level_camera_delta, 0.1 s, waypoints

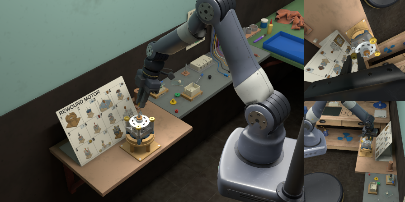R -52 998 1267, -31 94 -17, 49 0 -87, 18. Base. Camera 1189, -1 62 79, 100 1 0

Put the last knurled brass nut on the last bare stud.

R498512498500503500493 B500500500
